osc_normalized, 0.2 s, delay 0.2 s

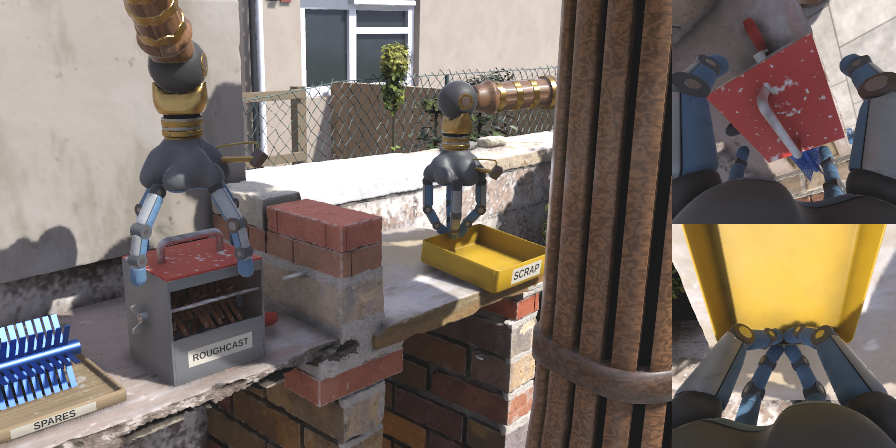R 498 -119 72, 0 0 -100, 56 83 0, 11, tips 0 -15 178, 14 -1 178, -1 15 178, -15 1 178. L 322 532 167, 0 -1 -100, -89 -46 0, 191, tips 0 106 179, 105 0 179, 0 -105 179, -105 0 179. Base. Camera -693 857 488, 84 -48 -25, -50 -87 -1

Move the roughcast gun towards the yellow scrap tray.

[0.002, -0.003, 0.203, 0.000, 0.000, 0.000, 0.71, 0.000, 0.000, 0.000, 0.000, 0.000, 0.000, 0.000, 0.000, 0.000, 0.000, 0.000, 0.000, -0.004, -0.001, -0.012, 0.000, 0.000, 0.000, -0.85, 0.000, -0.037, 0.000, -0.034, 0.000, 0.001, 0.000, 0.032, 0.000, 0.034, 0.000, 0.001, 0.000, 0.000, 0.000]
